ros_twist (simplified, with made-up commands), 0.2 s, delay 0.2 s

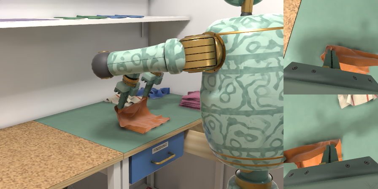R 630 -30 916, 38 10 -92, 25 -97 0, 2. L 577 158 901, 39 10 -92, 25 -97 0, 2. Base. Camera -603 995 1312, 75 -61 -24, -63 -78 0

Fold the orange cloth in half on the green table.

right_twist: {linear: {x: 0.076, y: 0.033, z: -0.046}, angular: {x: 0.00, y: -0.01, z: 0.04}}
right_gripper: {position: 0.004}
left_twist: {linear: {x: 0.066, y: 0.032, z: -0.027}, angular: {x: 0.01, y: -0.04, z: 0.06}}
left_gripper: {position: 0.000}
cmd_vel: {linear: {x: 0.000, y: 0.000}, angular: {z: 0.00}}
